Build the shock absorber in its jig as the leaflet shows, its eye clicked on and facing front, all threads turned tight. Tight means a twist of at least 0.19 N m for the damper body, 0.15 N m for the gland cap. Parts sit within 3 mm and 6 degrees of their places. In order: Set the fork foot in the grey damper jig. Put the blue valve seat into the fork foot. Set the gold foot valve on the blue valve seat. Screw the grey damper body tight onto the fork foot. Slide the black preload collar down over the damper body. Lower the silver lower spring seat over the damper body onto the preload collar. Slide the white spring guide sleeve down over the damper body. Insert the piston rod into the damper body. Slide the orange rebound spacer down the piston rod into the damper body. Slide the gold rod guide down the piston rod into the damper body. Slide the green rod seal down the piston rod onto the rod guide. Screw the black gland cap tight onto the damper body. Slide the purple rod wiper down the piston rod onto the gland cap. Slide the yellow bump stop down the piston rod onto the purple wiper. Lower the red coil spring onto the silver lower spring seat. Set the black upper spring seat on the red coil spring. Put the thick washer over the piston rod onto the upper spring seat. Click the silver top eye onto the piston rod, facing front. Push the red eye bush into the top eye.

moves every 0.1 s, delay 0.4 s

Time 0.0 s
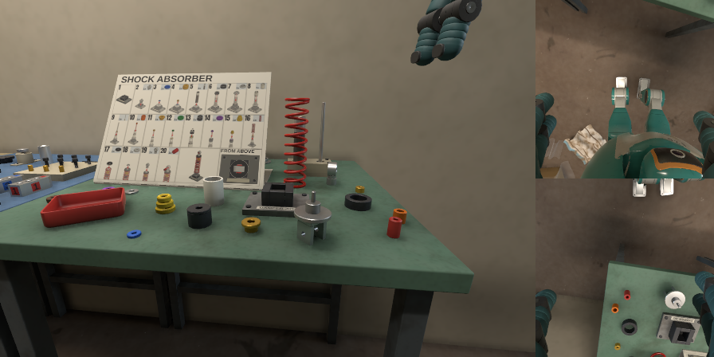C516 R548488301499600499401499489126t500425646i512574647m488574647e616428270 L474481273500600501600500510126t500575645i512426647m488426647e400436279 E494516

hold
R500496500 L500497500e500502502
R500488499501500500500e503502504 L500489499501500500500e504502505
R499479499e504499505 L500480499e505496503
R500474499501500500500e502493503 L500474499501500500500e505490500
R500472499501500500500e501490501 L500472499501500500500e505487498
R500477499e500488500 L500477499e503486495
R500481500e499486499 L500481499e502486493
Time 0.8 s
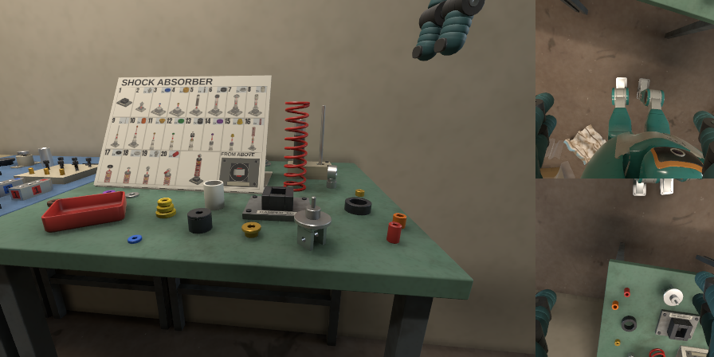C516 R549487300499600501401499489126t500425646i512574647m488574647e617431270 L474480272500600502600500509126t500575645i512426647m488426647e401440280 E494516

R500483500e499487498 L500483500e501487491
R500486500e498490498 L500485501e501489490
R499492502499500500500e497494499 L500491502499500500500e500494489
R499502502498500500500e497503503 L499500503498500500500e500503494
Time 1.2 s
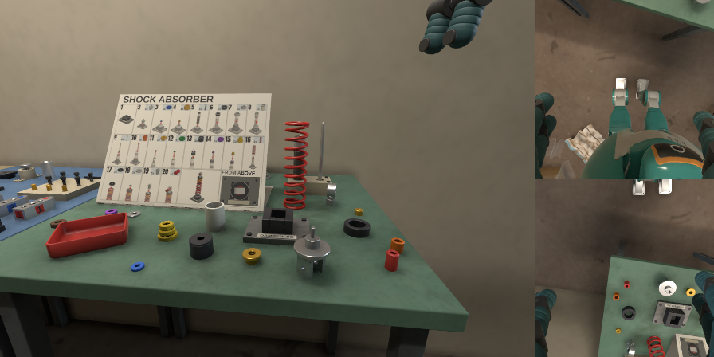C516 R549487298499600502401500489126t500425646i512574647m488574647e617438269 L474480270500600503600500509126t500575645i512426647m488426647e402445277 E494516

R500505502498500500500e499507503 Le500506499
L500503501
R500497500
L500498499500500500500
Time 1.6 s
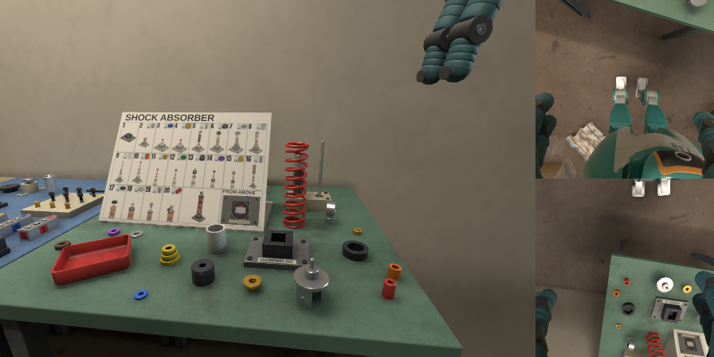C516 R549493298499600501401499489126t500425646i512574647m488574647e617445268 L474486270500600502600500509126t500575645i512426647m488426647e403452272 E494516

R499499500t500504500i500496500m500496500 L499499499t500496500i500504500m500504500
R496504503500498500500t500512500i500488500m500488500 L495500500t500488500i500512500m500512500e494496495
R492510507500496500500 L488501500t500488500i500512500m500512500e486493489
R484519513501493500500t500510499i500490499m500490499 L477502501t500490500i500511500m500511500e474490479
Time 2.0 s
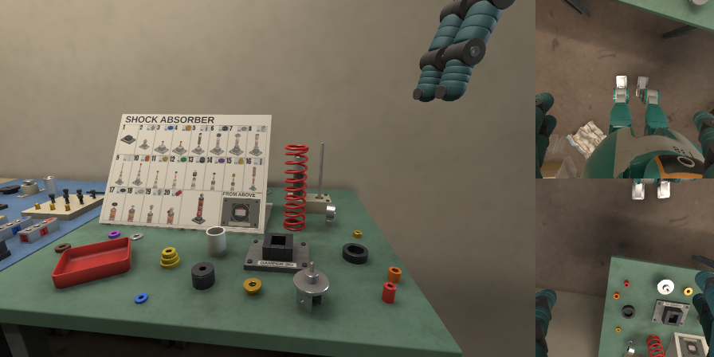C516 R549495298499600499401499489126t500425646i512574647m488574647e616447269 L474487270500600501600500509126t500575645i512426647m488426647e403454272 E494516

R477528520501489500500t500507499i500490499m500490499 L466504501t500493500i500511500m500511500e464489469
R472534524501487500500t500506500i500489500m500489500 L457505501t500494500i500511500m500511500e460496464
R470538525500486500500t500506500i500488500m500488500 L453506501t500495500i500511500m500511500e460504461
R469537526501486500500t500506500i500487500m500487500 L451506501t500494500i500511500m500511500
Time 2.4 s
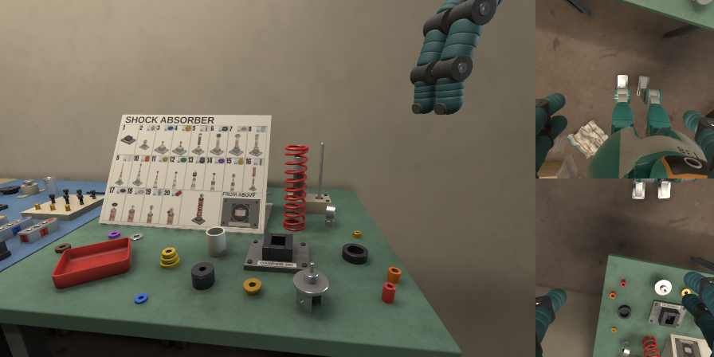C516 R546498300499600499401499485109t500436646i512562647m488562647e615448270 L470488270500600500600500509109t500564646i512438647m488438647e400453269 E494516

R469536527501486500500t500507500i500488500m500488500 L451505500t500493500i500511500m500511500
R470538526501485499500t500508500i500488500m500488500 L451506500500500501500t500492500i500510500m500510500
R471538525501486500500t500509500i500488500m500488500 L452506501t500491500i500505500m500505500
R475538522501488500500t500509500i500488500m500488500 L456505501t500491500i500504500m500504500
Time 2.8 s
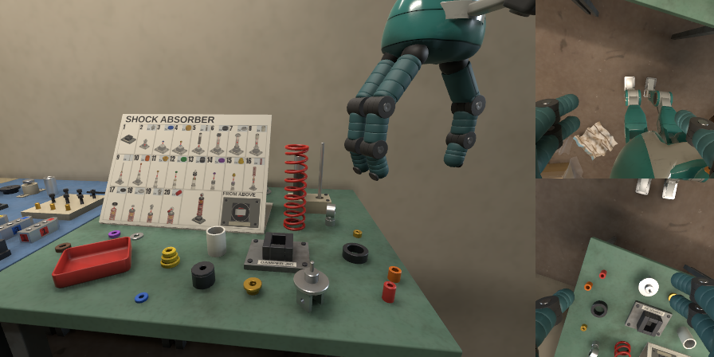C516 R534513311499600499406499466088t500444646i512549647m488549647e605456282 L451490271501600500600499509089t500556646i512450647m488450647e383451254 E494516

R480536517501490500500t500509500i500495500m500495500 L463504501t500491500
R489528510501494500500t500509500i500495500m500495500 L474503501t500499499i500505499m500505499
R496518504t500512500i500496500m500496500 L484502500t500486498i500514498m500514498
R500508501t500508500i500499500m500499500 L493500500t500496500i500502500m500502500
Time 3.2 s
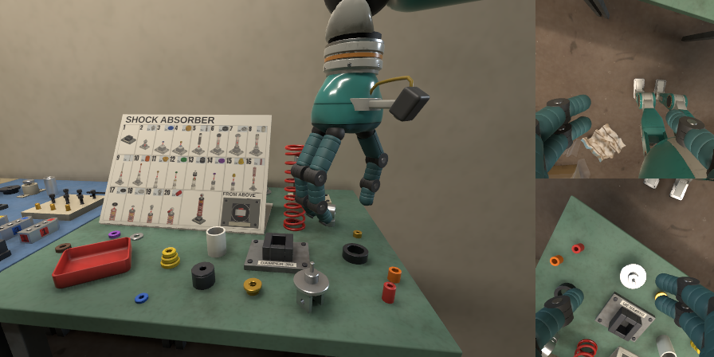C516 R521530322500600499415499447065t500453645i512535647m488535647e590466291 L430493271500600500600500510070t500547646i512460647m488460647e370453234 E494516

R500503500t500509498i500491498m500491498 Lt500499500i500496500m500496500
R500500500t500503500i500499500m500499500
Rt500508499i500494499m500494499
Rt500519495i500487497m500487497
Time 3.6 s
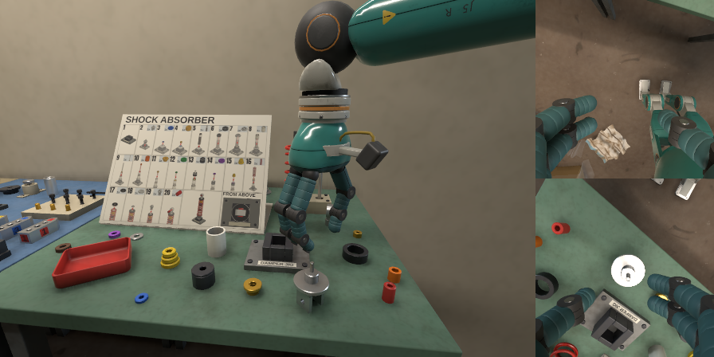C516 R516541326500600500419500441046t500465646i512529647m488529647e583473293 L420494272500600500600500510051t500537645i512469646m488469646e366452221 E494516

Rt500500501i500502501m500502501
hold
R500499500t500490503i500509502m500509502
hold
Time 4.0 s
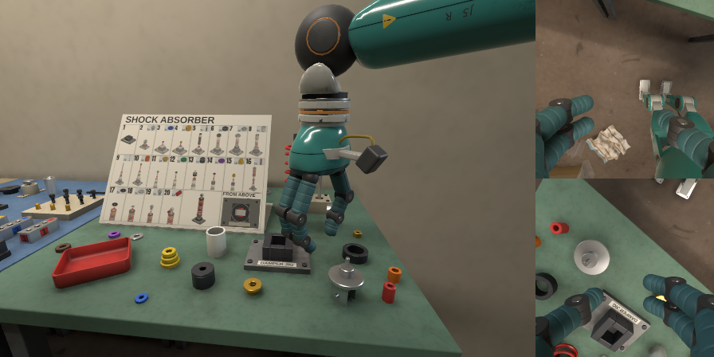C516 R516541326500600500419500441034t500473645i512524646m488524646e583474293 L420494272500600500600500510059t500539645i512463646m488463646e366452221 E494516

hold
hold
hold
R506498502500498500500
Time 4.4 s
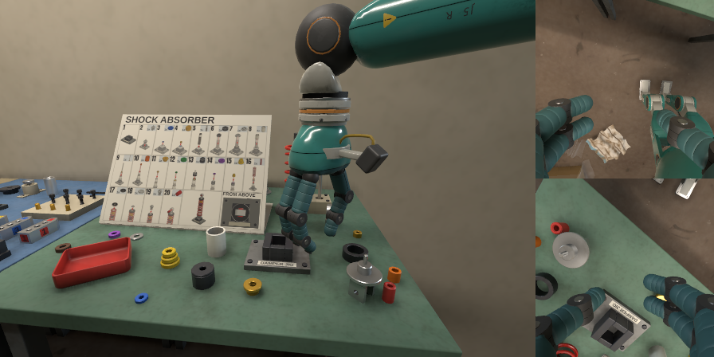C516 R516541326500600500419500441037t500472646i512526647m488526647e583474293 L420494272500600500600500510060t500539645i512462646m488462646e366452221 E494516

R514496503500497500500
R526493506500494500500
R536491508500491500500
R539495509500490500500
R536502508500491500500
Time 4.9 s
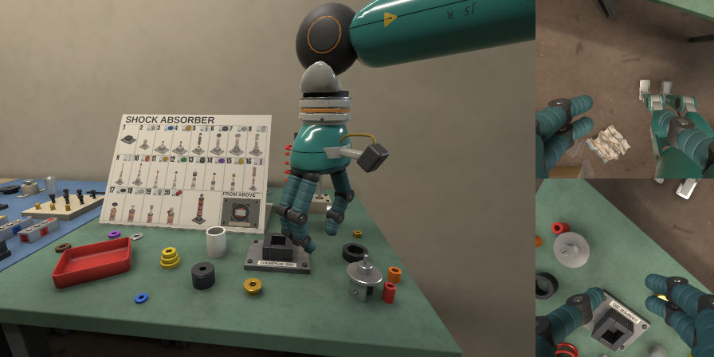C516 R517541326500600500420500440039t500472646i512527647m488527647e583473293 L420494272500600500600500510060t500539645i512462646m488462646e366452221 E494516

R523508505
R509511502500498500500
R501508501
hold
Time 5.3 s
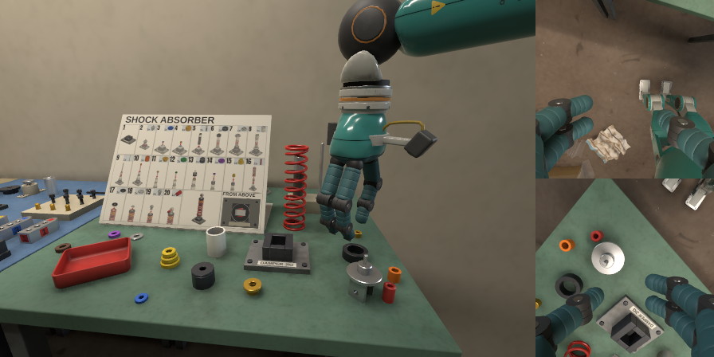C516 R531538330500600501427500431039t500472646i512527647m488527647e593471289 L420494272500600501600500510060t500539645i512462646m488462646e366452221 E494516

L500500500
hold
R500501500t500504500i500496500m500496500
R500504500t500510497i500493498m500493498
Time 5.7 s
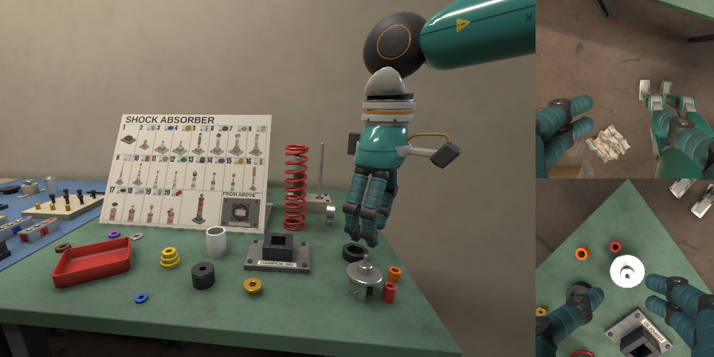C516 R537542331499600500431500428039t500472646i512527647m488527647e597473288 L420494272500600500600500510060t500539645i512462646m488462646e366452221 E494516

R500508500t500503500i500497500m500497500
R500515500t500511497i500492498m500492498
R500521500t500519492i500484495m500484495
R500524500499500499500t500497501i500501501m500501501
R500523500i500506502m500506502
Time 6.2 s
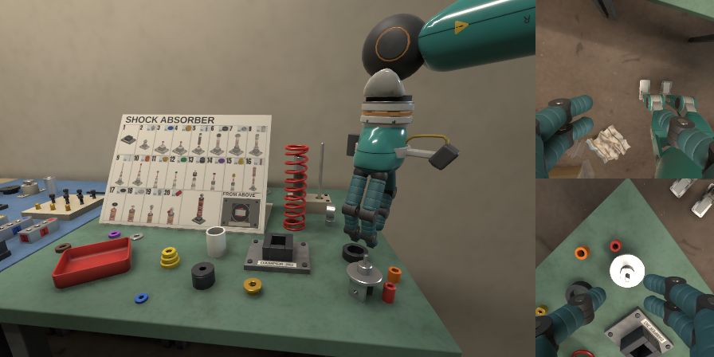C516 R537542331500600501431500428032t500475645i512524646m488524646e597473288 L420494272500600501600500510060t500539645i512462646m488462646e366452221 E494516

R499518500t500487505
R499511500
R500505500
hold
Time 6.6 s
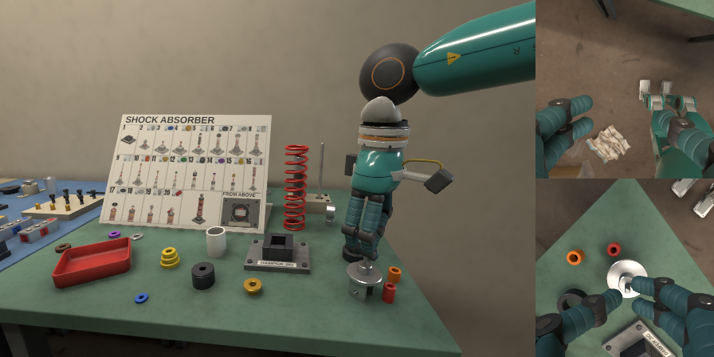C516 R537549331500600500431500428008t500489641i512514644m488514644e596477288 L420494272500600500600500510060t500539645i512462646m488462646e366452221 E494516

hold
hold
Rt500505500i500495500m500495500
hold
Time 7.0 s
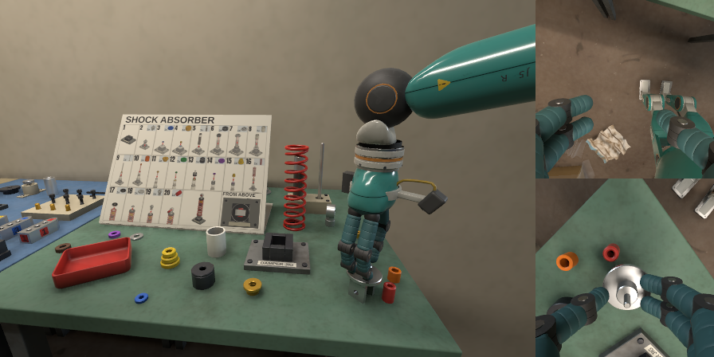C516 R537556331500600500431500428029t500476646i512522646m488522646e595480288 L420494272500600501600500510060t500539645i512462646m488462646e366452221 E494516

Rt500505500
Rt500505500i500495500m500495500
Rt500505500i500495500m500495500
Rt500505500i500495500m500495500
Rt500501500i500495500m500501500
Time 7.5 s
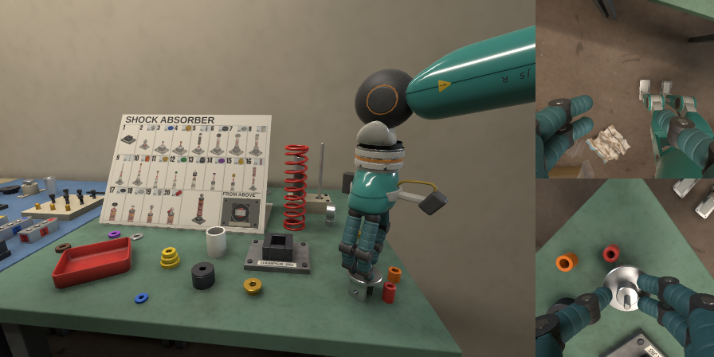C516 R537556331500600500431500428022t500480646i512519646m488519646e595480288 L420494272500600501600500510060t500539645i512462646m488462646e366452221 E494516

Ri500498500m500501500
Rt500509497i500495498m500493498
Rt500516494i500491496m500487496
Rt500514494m500489496
Rt500515493i500490496m500488495
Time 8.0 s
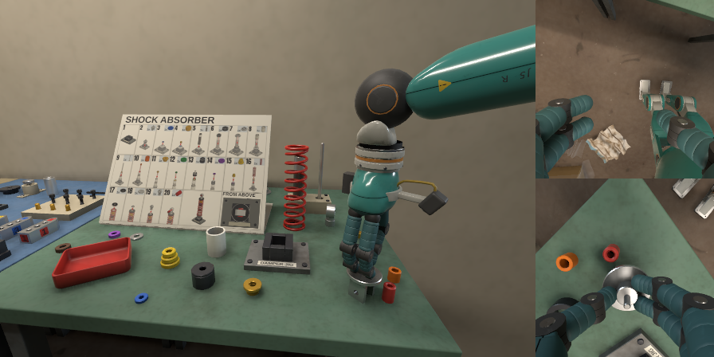C516 R537556331500600500431500428014t500484646i512514647m488516647e595480288 L420494272500600501600500510060t500539645i512462646m488462646e366452221 E494516

hold
hold
hold
hold
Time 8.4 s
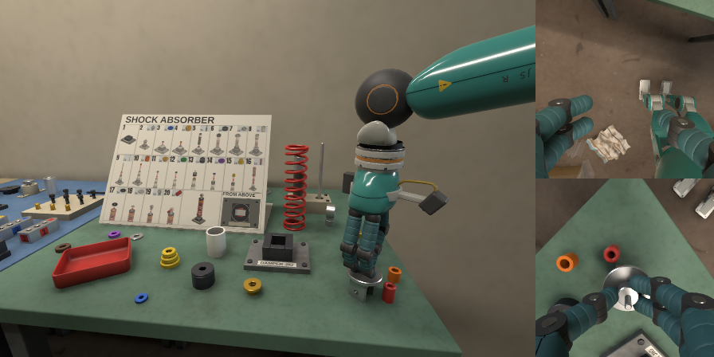C516 R537556331501600500431500428011t500486645i512513646m488515647e595480288 L420494272500600500600500510060t500539645i512462646m488462646e366452221 E494516

R499500500
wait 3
R500494500
R500486499e502489500
R502473496500497500500i500489495m500486495
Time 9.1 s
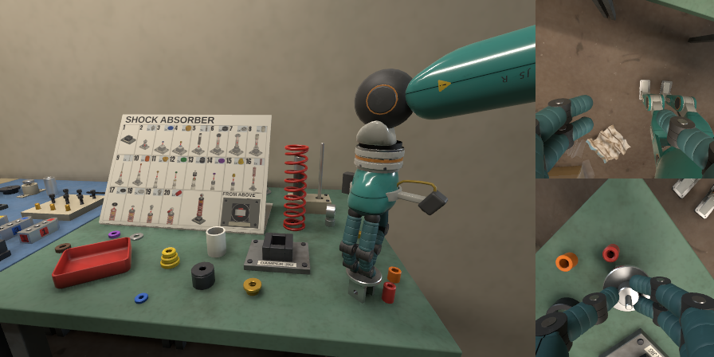C516 R537556331500600500431500428010t500487645i512513646m488515647e595480288 L420494272500600501600500510060t500539645i512462646m488462646e366452221 E494516

R504464490500494500500t500517492i500487495m500485494
R509464478500489500500t500519491i500486494m500483493
R513470467500485501500t500520490
R516483462499484501500i500486494m500482493
R516493462499485500500t500519490
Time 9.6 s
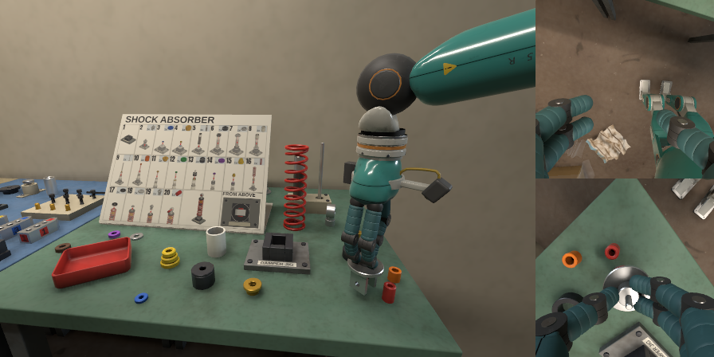C516 R537550330501600500432500427010t500487645i512513646m488515647e596476288 L420494272500600500600500510060t500539645i512462646m488462646e366452221 E494516

R511499471499488500500
R507499482500493500500
R503500492500497500500
R501500498499499500500
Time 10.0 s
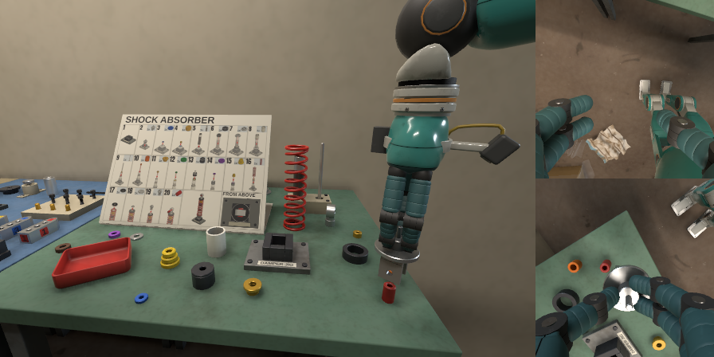C516 R541538320500600501445500416010t500487645i512512646m488515647e607469282 L420494272500600501600500510060t500539645i512462646m488462646e366452221 E494516

hold
hold
B501500501
B507501507
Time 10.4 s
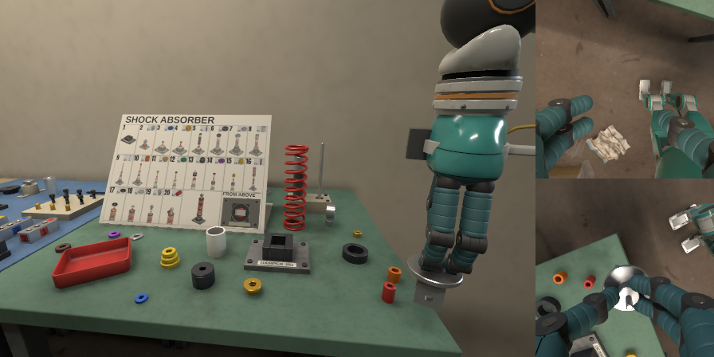C516 R546538309500600501459501409009t500487645i512512646m488515647e613468277 L420494272500600500600500510060t500539645i512462646m488462646e366452221 E494516

B519504518
B534507530
B546510541
B554512549
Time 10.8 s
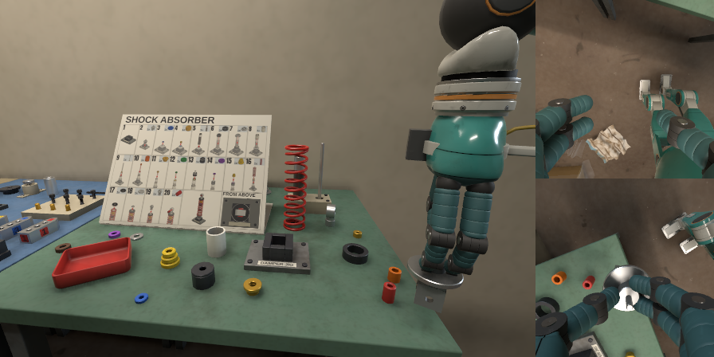C516 R546538309500600500459500409009t500487645i512512646m488515647e612468277 L420494272500600501600500510060t500539645i512462646m488462646e366452221 E494516

B558514553
R499498499 B558514554
B555513551
B548511545
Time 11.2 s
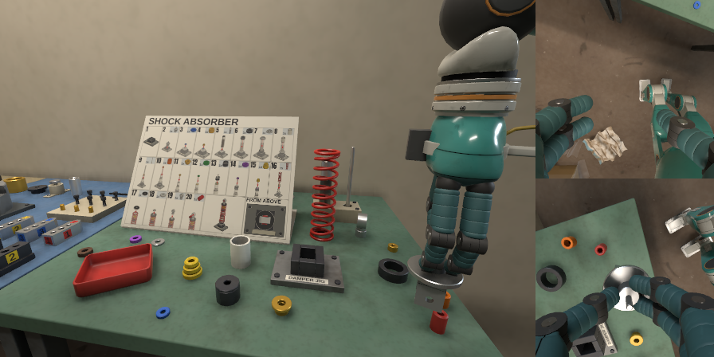C516 R546538309500600500459500409009t500487645i512512646m488515647e610468283 L420494272500600501600500510060t500539645i512462646m488462646e365452222 E494516

B539509536
B527506525
B512503512
hold
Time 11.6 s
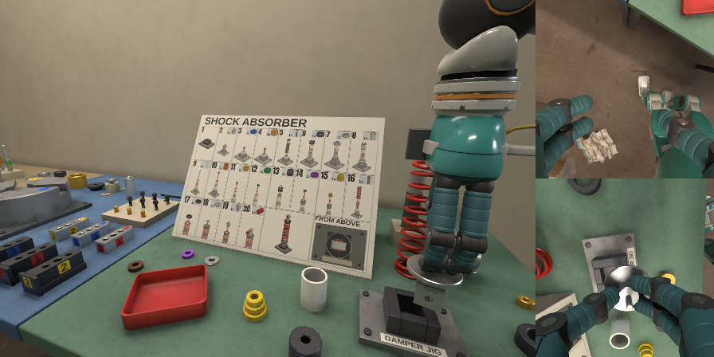C516 R546538309500600500459500409009t500487645i512512646m488515647e612468277 L420494272500600501600500510060t500539645i512462646m488462646e366452221 E494516

hold
hold
hold
hold
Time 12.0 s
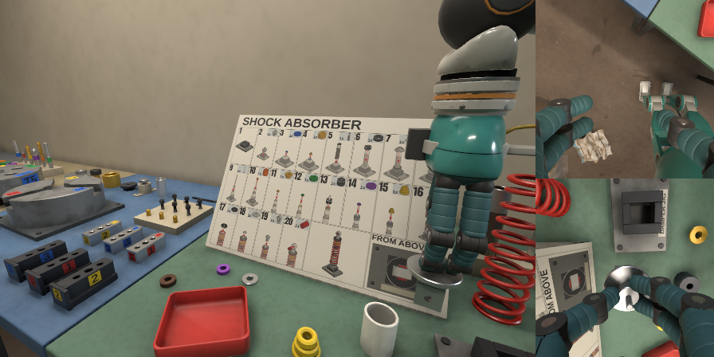C516 R546538308500600499459499409009t500487645i512512646m488515647e613467276 L420494272500600500600500510060t500539645i512462646m488462646e366452220 E494516

hold
hold
hold
hold
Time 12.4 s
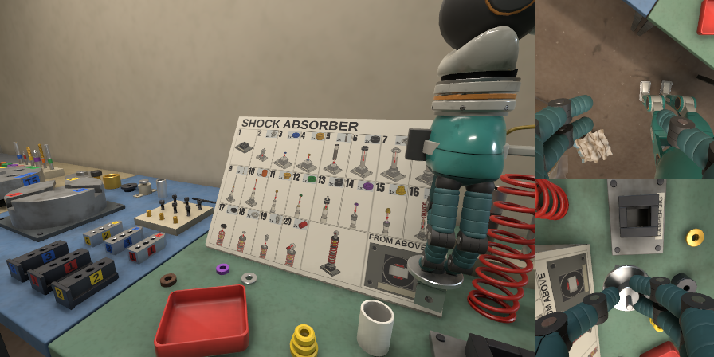C516 R546538309500600500459500409009t500487645i512512646m488515647e612468277 L420494272500600501600500510060t500539645i512462646m488462646e366452221 E494516

Rt500518491m500481492
E488503
E461510
E429518
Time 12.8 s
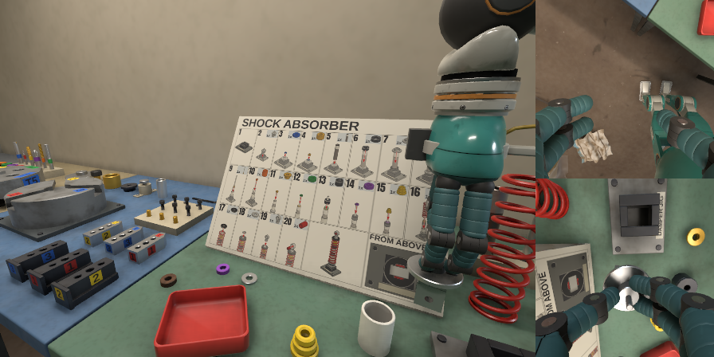C516 R546538309500600500459500409009t500487645i512512646m488515647e612468277 L420494272500600501600500510060t500539645i512462646m488462646e366452221 E494516

E404525
E398527
E412523
E444515
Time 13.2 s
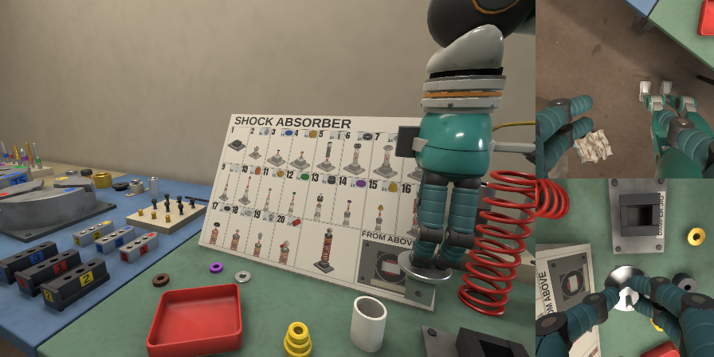C517 R542538311500600500464500407009t500487645i512512646m488515647e610467283 L417494267500600501599500515060t500539645i512462646m488462646e366452214 E491517

hold
hold
hold
hold
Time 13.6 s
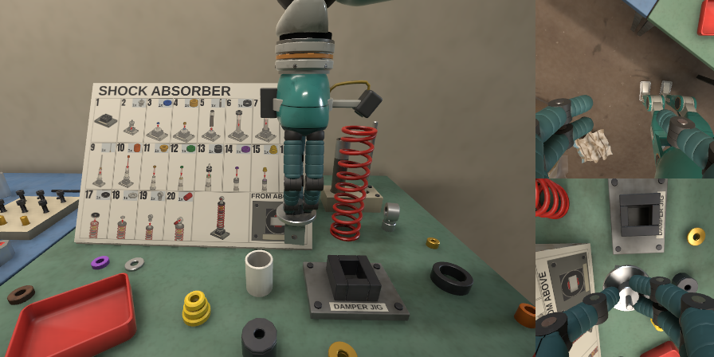C522 R509535320500600500499500400009t500487645i512512646m488515647e582465319 L408491236500600501587500549060t500539645i512462646m488462646e379449168 E470523

hold
hold
R505500497500498500500
R512501493500496500500
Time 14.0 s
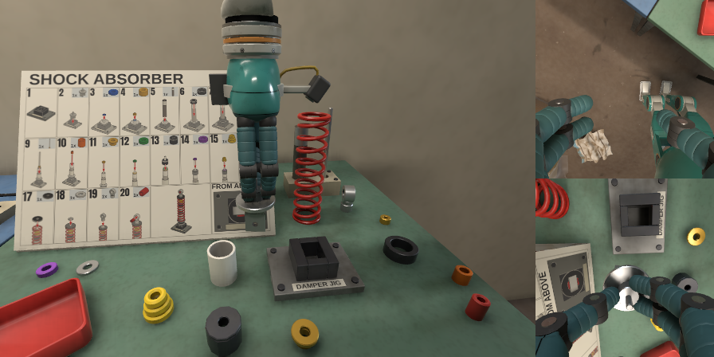C524 R496534321500600500514500401009t500487645i512512646m488515647e568464329 L408491223500600501579500561060t500539645i512462646m488462646e389448151 E462525

R520503488500492500500
R524506485500490500500
R519509489500493500500
R510510494500497500500
R503507498
